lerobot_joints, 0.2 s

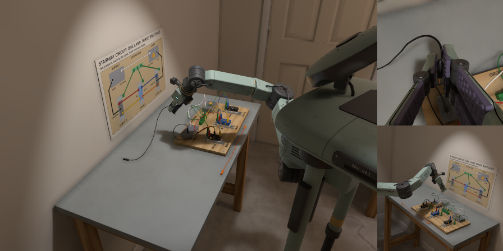R joints 45 100 -72 101 -102 79 45, 847 91 158, 59 14 -80, 24 -97 0, 7. Torso joints 619. Base. Camera -180 715 823, 69 -48 -54, -58 -81 -2
{"j1.pos": 44.9, "j2.pos": 100.3, "j3.pos": -72.2, "j4.pos": 101.1, "j5.pos": -102.3, "j6.pos": 78.7, "j7.pos": 45.1, "grip.pos": 6, "t1.pos": 619.0, "forward.pos": 0.0, "left.pos": 0.0, "turn_left.pos": 0.0}

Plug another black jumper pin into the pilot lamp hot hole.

{"j1.pos": 49.2, "j2.pos": 96.8, "j3.pos": -71.4, "j4.pos": 99.5, "j5.pos": -105.5, "j6.pos": 74.1, "j7.pos": 38.9, "grip.pos": 5, "t1.pos": 618.3, "forward.pos": 0.0, "left.pos": 0.0, "turn_left.pos": 0.0}
